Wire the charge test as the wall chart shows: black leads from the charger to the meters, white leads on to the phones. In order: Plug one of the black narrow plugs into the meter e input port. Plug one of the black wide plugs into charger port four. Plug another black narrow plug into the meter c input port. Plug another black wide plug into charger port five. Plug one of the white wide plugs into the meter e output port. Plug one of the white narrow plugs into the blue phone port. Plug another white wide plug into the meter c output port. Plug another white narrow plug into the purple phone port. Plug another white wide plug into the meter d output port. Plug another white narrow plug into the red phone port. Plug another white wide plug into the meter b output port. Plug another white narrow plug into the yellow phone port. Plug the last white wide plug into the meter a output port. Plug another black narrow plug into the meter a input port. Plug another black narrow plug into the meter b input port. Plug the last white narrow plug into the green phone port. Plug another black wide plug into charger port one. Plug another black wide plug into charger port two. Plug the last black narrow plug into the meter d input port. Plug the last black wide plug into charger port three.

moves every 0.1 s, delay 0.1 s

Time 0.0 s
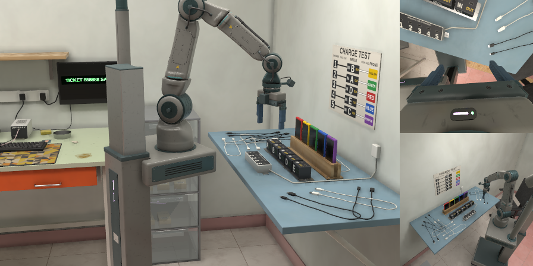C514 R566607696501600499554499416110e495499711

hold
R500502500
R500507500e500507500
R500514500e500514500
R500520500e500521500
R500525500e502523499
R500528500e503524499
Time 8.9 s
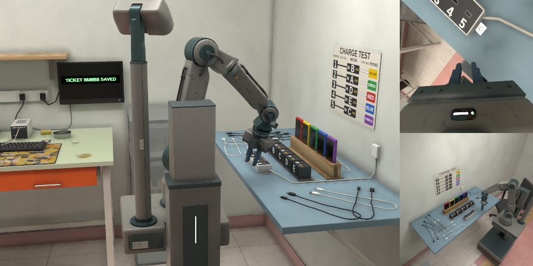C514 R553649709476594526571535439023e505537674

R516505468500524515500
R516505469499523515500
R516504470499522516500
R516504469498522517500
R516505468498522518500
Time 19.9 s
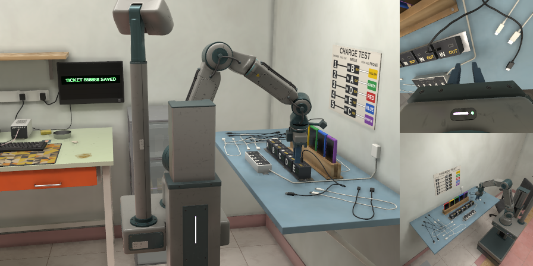C514 R594643696494597523494523403026e523544682

R498515464502506530500
R498514464501506530500
R499515462500505531500
R499515462499505531500
R499514463498504530500
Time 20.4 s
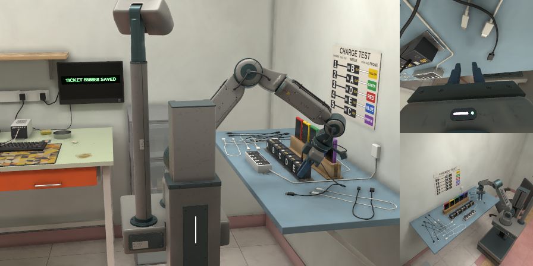C514 R593651677449582528474516405026e551563680

R499511467497503528500
R499508474497502521500
R500505483498501514500
R500502491499501507500
hold
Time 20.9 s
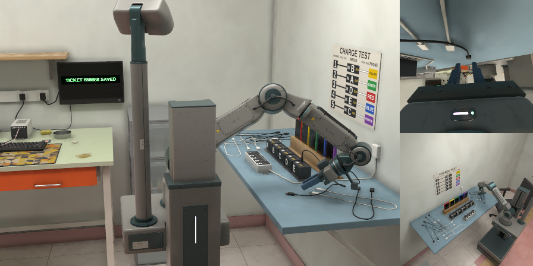C514 R593655664424559528466501406026e565579674

R499501500500500500500
R499500501
hold
hold
R496501501
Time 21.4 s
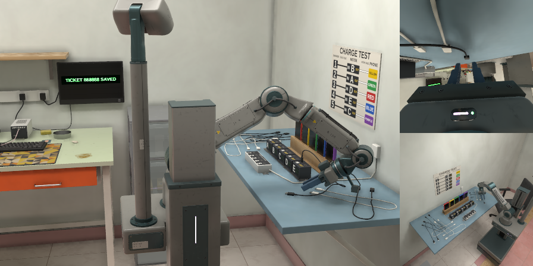C514 R593655664424558528466500406026e565579674

R492502503500499500500
R485504505
R481506507500498500500
R480509506
R484511505
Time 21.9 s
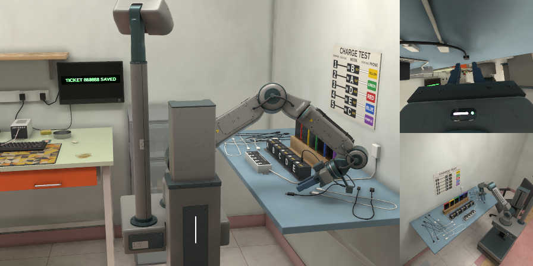C514 R586658666423558526468500405026e562576677

R490512504
R495511502
R498508501
R499505500
hold
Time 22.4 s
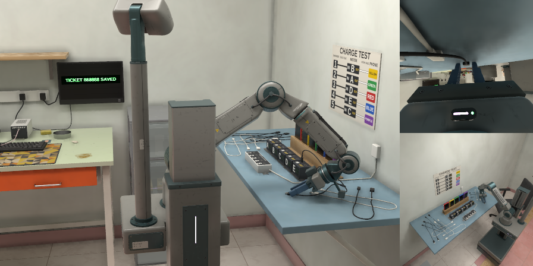C514 R583662667423558526468500405026e563576678

hold
R500502500500500500473
hold
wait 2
R500499500
R499493500
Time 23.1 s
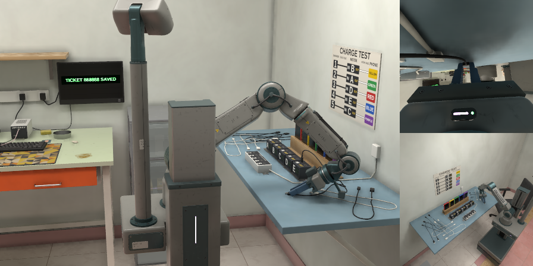C514 R583662667423558526468500405015e563576678

R499483502500500498500
R498473506500500496500
R495468516501499490500
R491469528502498483500
R487474538503498476500
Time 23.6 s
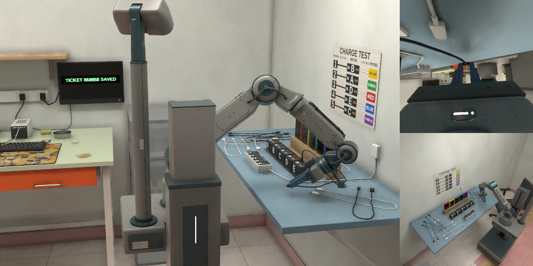C514 R582652671429565526469504405015e551563680

R486481544503497473500
R485486546502496472500
R485489547501496472500
R485490546500496471500
R486491545499495471500
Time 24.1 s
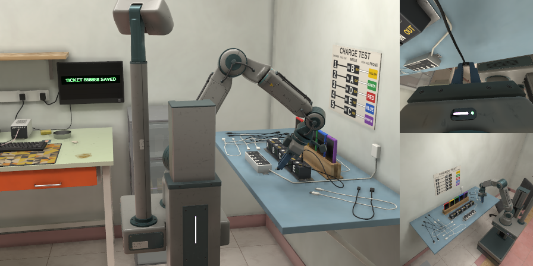C514 R574643693464590526480520404015e519542681

R486491547498494471500
R486491549497494470500
R486492548496494470500
R486493546494494471500
R487495544493494473500
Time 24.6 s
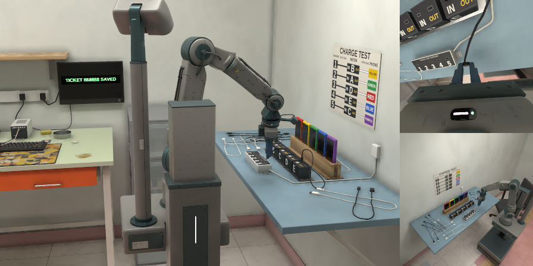C514 R567639717510597520501520402015e494535671

R488496542493495474500
R489498539494496475500
R492504537493496477500
R496510534494497480500
R504517525496498486500
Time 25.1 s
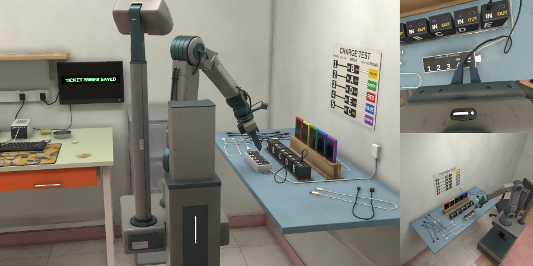C514 R561640739551585511516503401015e492535676

R510519514498499492500
R511516505
R509511502
hold
R502502499
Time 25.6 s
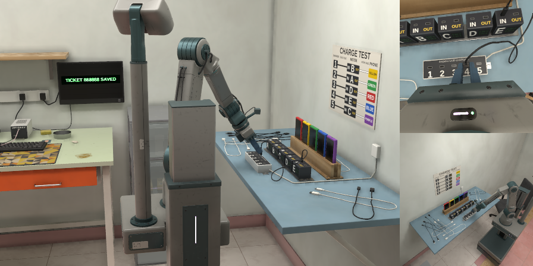C514 R565647743556582510517500401015e496537686

hold
hold
R501502502
R501504503e505501503
R501506502500499499500
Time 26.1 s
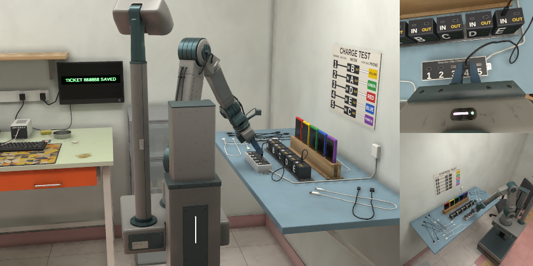C514 R565648744556582510517500402015e497537686

R500507500
R499508500
R500508501
R501508500
R500509499
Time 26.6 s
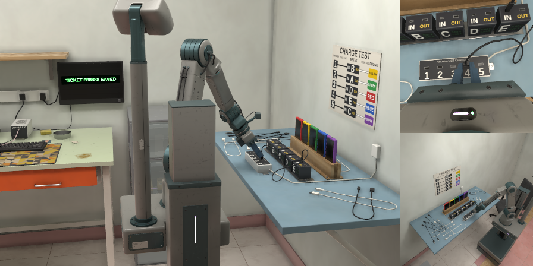C514 R565651744557581510518500402015e498538689

R501512500
R501514500
R501513500
hold
R500506500
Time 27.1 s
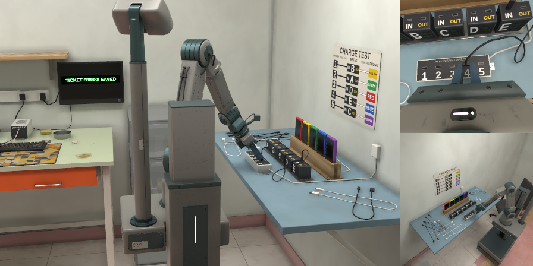C514 R565653744558581511518500402014e498539691

R500502500
R500499500
R500498500
R500497500
hold
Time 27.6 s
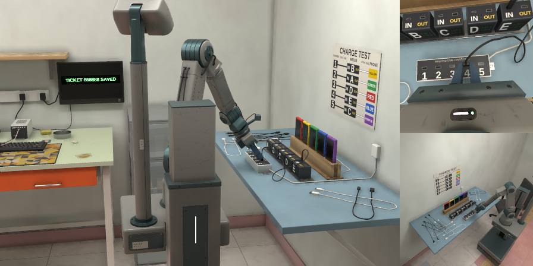C514 R565653744557582510518500402014e498539690

hold
R500497500500500500510
R500497500500500500509
hold
hold
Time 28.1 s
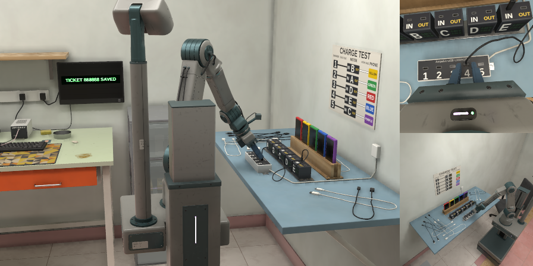C514 R565652744556582510518500402023e498538689

R499500500
R497496499
R493490499
R488480497
R484472496501501500500
R485466493504503500500
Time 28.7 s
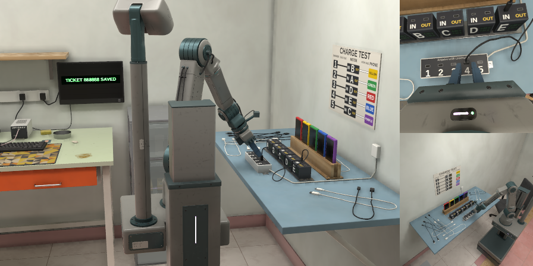C514 R561645743557582510518500402023e494536682

R490465488507506501500
R499470480513510503500
R507476474518514505500
R515484472520516506500
R520490473520516506500
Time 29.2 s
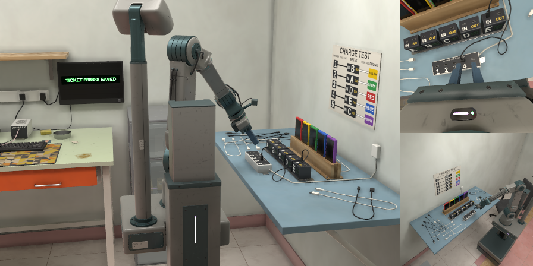C514 R561631733555582520499524403023e485534663

R526497473520517507500
R529500472521517508500
R531502473521517509500
R531502474520516509500
R529502477518515508500
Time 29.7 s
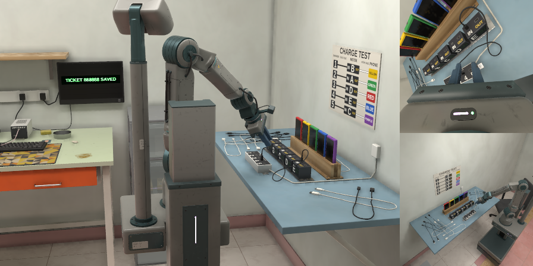C514 R574630720551580532470551419023e487534657

R526503479516513508500e516501494
R524504480514512508500e516502496
R524504480513511508500e518502493
R523503481513511507500e520504487
R522504482513510507500
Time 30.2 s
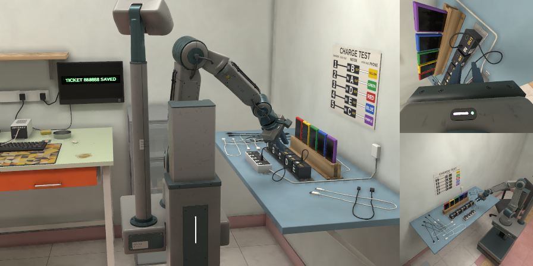C514 R586632710547578542447563443023e496536653

R524505480514511509500
R530507475516514512500
R535508471519516514500
R538510470519516516500
R539511470519515516500e537520474
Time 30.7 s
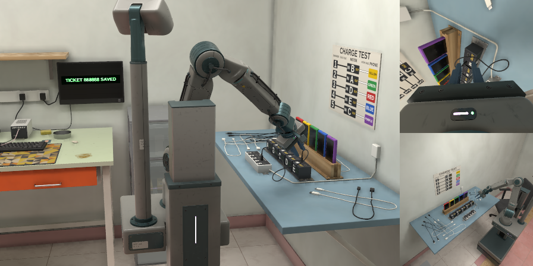C514 R601636699543573553425562476023e512543637

R539511473517514516500e536518488
R540511474517514516500e536519491
R541512474517514517500e538525484
R544515473517514518500e540534472
R547518474516513518500e541544466
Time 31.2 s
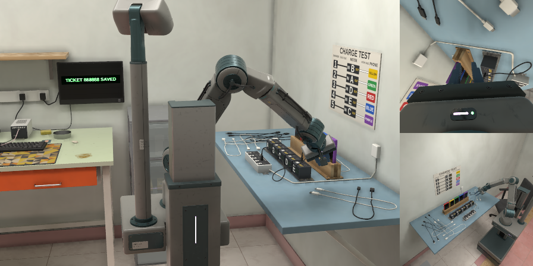C514 R621642685536567564408538512023e531554628

R550522476515512518500e542552466
R550525479513511517500e542559469
R545524482511509515500e536556476
R534518487508507511500e526545484
R521510492505505507500e514528491
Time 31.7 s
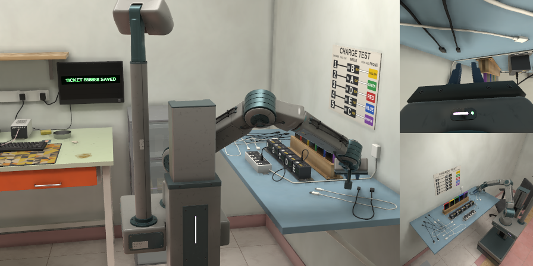C514 R644653675530561573406505534023e550581615

R509504497e506513496
R502501499501501500500e501503499
hold
hold
hold
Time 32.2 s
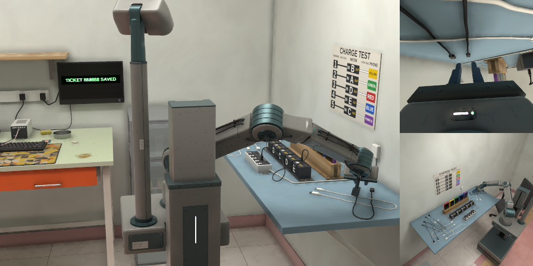C514 R648655673530560574407500537023e552584614

hold
R500502504
R501505508e503505499
R502510514499499500500e506510499
R502514516e508511501
R502515514e509511503
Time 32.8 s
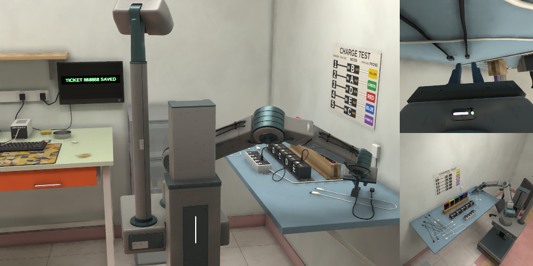C514 R649659678529560574407501536023e554587614

R502515509e508510502
R502511503
R501507502
hold
hold
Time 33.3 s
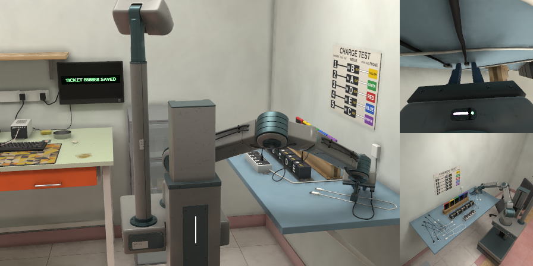C514 R649663680530560574407501537023e556590615

R499502500500499500476
hold
hold
hold
R501499500
R500493500
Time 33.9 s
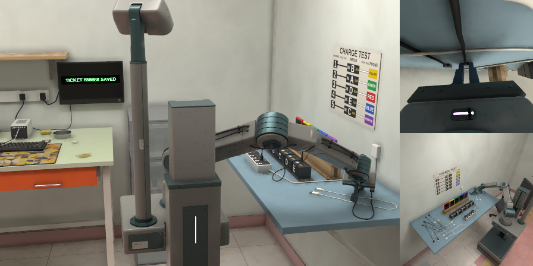C514 R649663680529560575407501536011e556590615

R498483501
R494471503499500500500
R487464507498499499500
R476462512497498497500
R467462516497497495500e470456509
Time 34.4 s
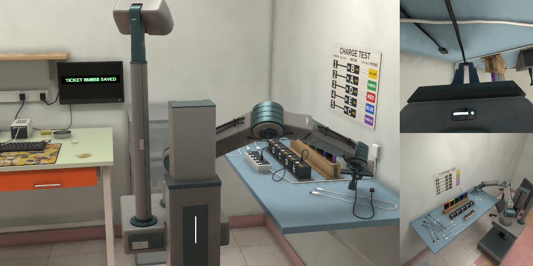C514 R644650683529562573406503535011e550579616

R463463518497497494500e467449519
R464466520495496493500e466450525
R466471521492494490500e467458525
R469477523489491486500e469466521
R472482526486488483500
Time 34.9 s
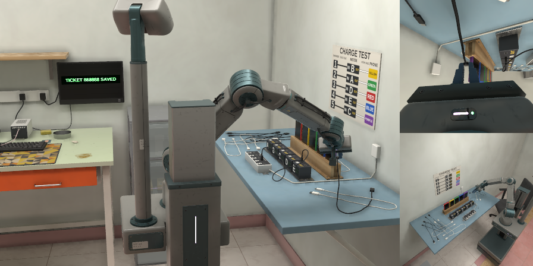C514 R627634693533564569406522525011e533557627

R474485527484487481500
R474487527483486481500
R474487526482486481500e474479522
R476488527482485482500
R478489526482485483500
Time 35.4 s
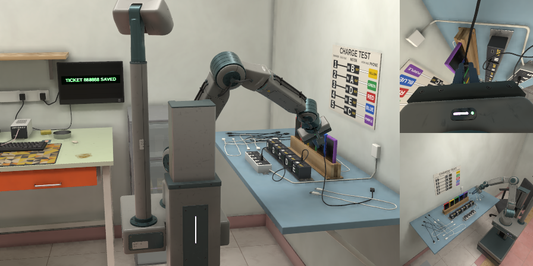C514 R614627706541571557417555492011e520545637

R479491526481485484500
R479493527480485484500
R480494527479484484500
R480494527479483484500
R481494526479483486500
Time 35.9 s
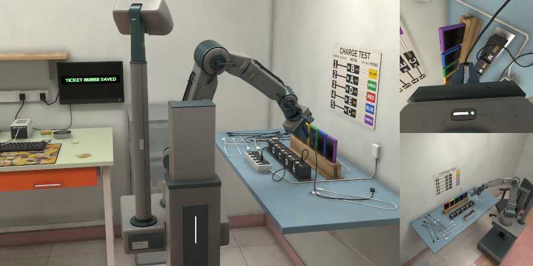C514 R604623719548576544442565450011e508537655

R481495526479483487500
R482495526479483488500
R483496526479484489500
R484498526478484490500
R485500527478483490500
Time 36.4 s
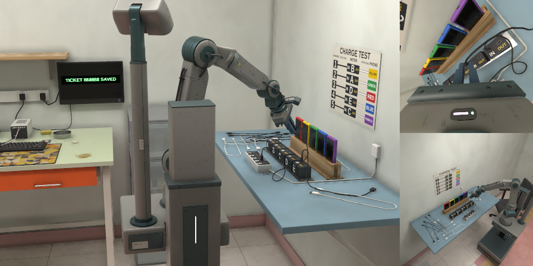C514 R595621733553579530474549417011e500536667

R486501527478483491500
R487502527478483491500
R488503528478484492500
R490509530480485494500
R495518534484488496500e547515513
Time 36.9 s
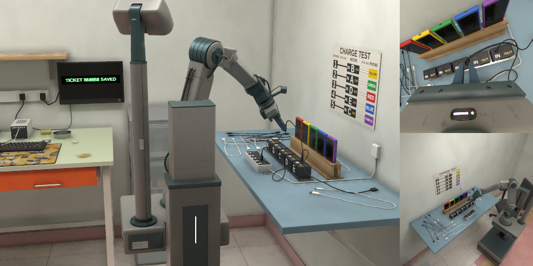C514 R588623747558580516506515401010e509538672

R502528535488491497500e556521517
R507535534491493498500e555526522
R511535527494495498500e546526521
R514532518e537524516
R514525509499499499500e529520508
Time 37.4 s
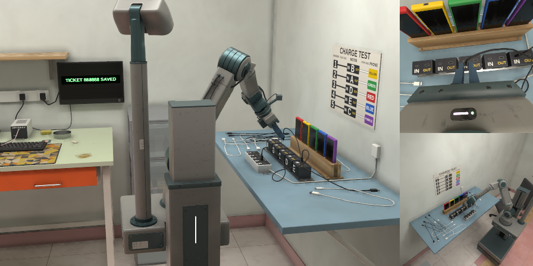C514 R591639762559580510517500401010e534550681

R510517503e522515502
R506510501e514509499
hold
hold
hold
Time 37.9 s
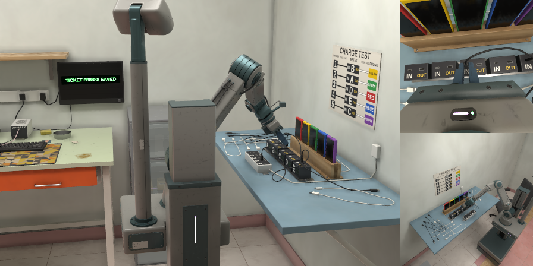C514 R594643763559580510517500401010e540554682

R501502500
R502504501
R501506501
R500506501
R500507501
R500507500
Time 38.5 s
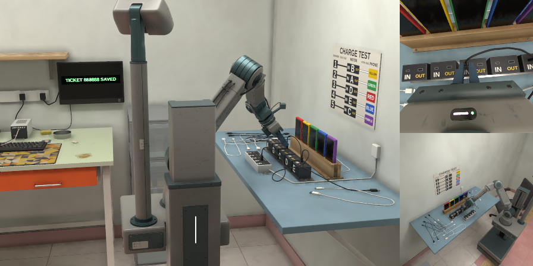C514 R595646763559580510517500401010e542555683

R500507500
R500508499
R500511500
R500514500
R500514500
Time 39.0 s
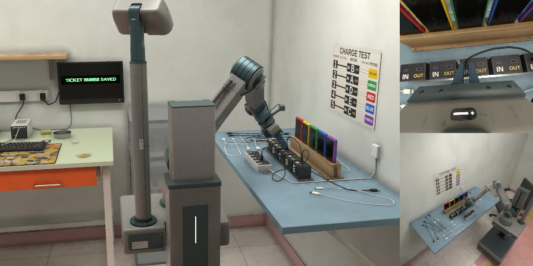C514 R595647763561579511517500401010e542556684

R501513500
R501506500
R500502499
R500499499
R500498499
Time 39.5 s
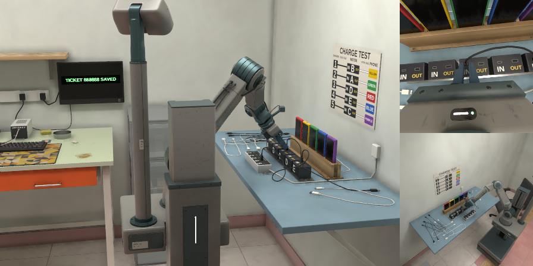C514 R595648763560579510517500401010e543556684

R500497499
hold
hold
R500497500500500500513
hold
